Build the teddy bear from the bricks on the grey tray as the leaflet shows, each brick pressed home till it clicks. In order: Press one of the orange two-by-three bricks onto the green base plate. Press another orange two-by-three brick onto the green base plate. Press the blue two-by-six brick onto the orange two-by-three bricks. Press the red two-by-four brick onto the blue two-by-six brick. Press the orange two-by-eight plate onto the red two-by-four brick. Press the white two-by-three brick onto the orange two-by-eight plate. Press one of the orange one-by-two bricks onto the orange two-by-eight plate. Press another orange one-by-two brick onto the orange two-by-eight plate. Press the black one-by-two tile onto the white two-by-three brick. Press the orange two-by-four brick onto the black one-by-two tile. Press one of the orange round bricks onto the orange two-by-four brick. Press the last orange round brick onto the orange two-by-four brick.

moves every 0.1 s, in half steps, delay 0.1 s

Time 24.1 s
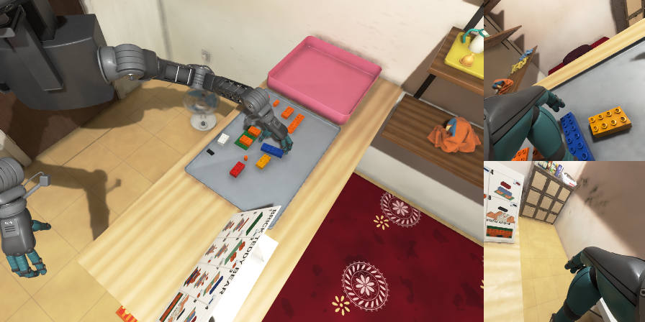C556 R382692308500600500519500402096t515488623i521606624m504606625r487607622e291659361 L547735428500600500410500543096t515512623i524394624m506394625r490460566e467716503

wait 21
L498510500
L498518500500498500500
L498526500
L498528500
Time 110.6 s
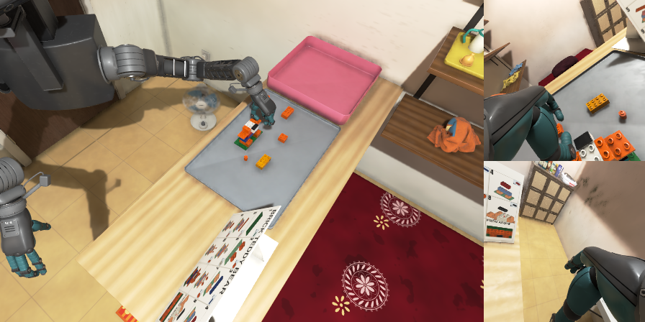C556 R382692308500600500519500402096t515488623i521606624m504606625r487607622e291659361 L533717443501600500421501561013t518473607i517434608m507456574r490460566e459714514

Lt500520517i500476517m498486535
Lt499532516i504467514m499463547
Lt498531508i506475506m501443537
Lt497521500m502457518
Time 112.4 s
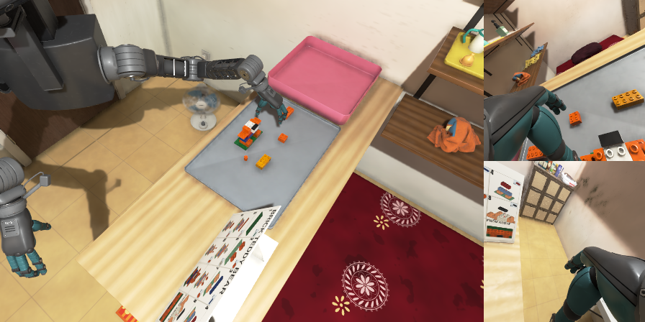C556 R381692308500600500519500402096t515488623i521606624m504606625r487607622e291659361 L543718454500600500405500531086t515503625i524402626m506402626r490460566e459714514

L558508563500422498500t500486501i500507501m500507500r500500498e522486489
L556510563502420498500t500507499i500498499m500498500r500500501e528484485
L555512561502420498500t500498500i500501500m500503500r500500501e533484477
L558516563502420500500t501491499i500504500m500506499r500499498e537480471
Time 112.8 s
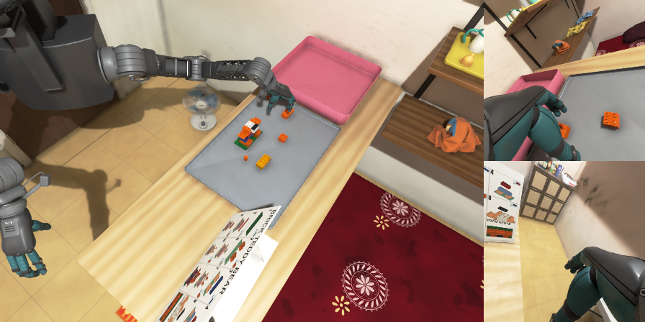C556 R381692308500600500519500402096t515488623i521606624m504606625r487607622e291659361 L554720467500600500403500477075t515496626i524406626m506406626r490460565e463712512

L560522565502422500500t501485500m500508499r500500497e541478467
L560532565502424498500t500509498i500497499m500495500r500500501e539478465
L545544551502438498500
L529552533502456498500
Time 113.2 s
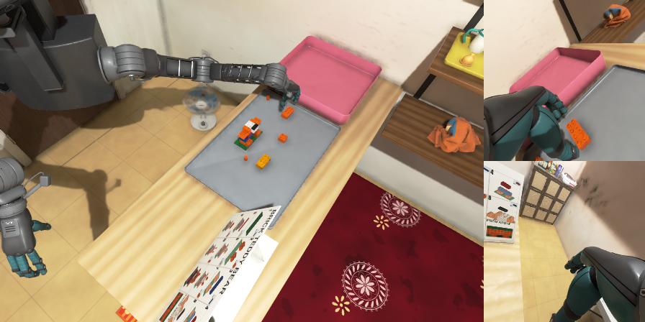C556 R382692308500600500519500402096t515488623i521606624m504606625r487607622e291659361 L566725480500600500427500431070t515492626i524407626m506409625r490460564e471708506

L514552516500478500500
L506544506500492500500
L500526502
hold
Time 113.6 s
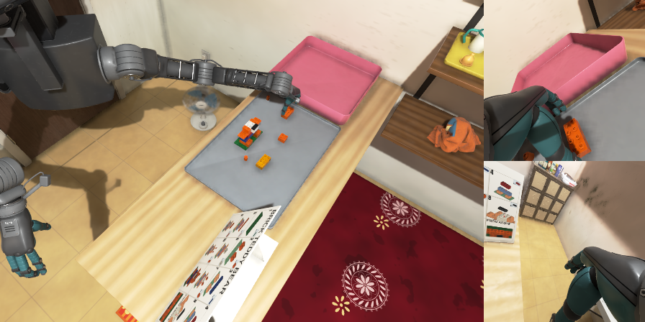C556 R381692308500600500519500402096t515488623i521606624m504606625r487607622e291659361 L569735483500600500438500421083t515502624i524404625m506404625r490459566e473708502

hold
hold
L500526500t500487500i500511500m500512500
L500548500
L498546500t500488500i500511500m500512500
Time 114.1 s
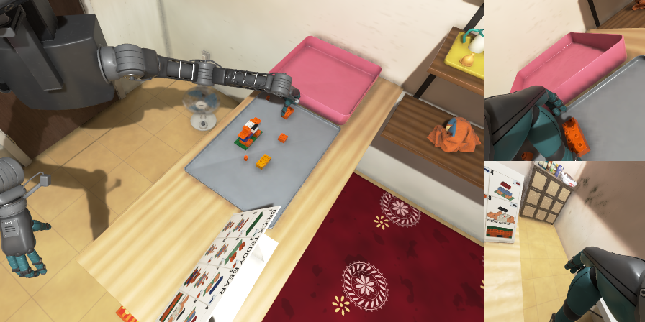C556 R382692308500600500519500402096t515488623i521606624m504606625r487607622e291659361 L569736483500600501438501422079t515500624i524406626m506406626r490459566e472709502

L500522500500500498500t500499500i500500499m500501500e496502504
Lt500488500i500505500m500506499r500500499
Lt502471496i499513499m500514497r500500497
Lt504456489i498521498m500521495
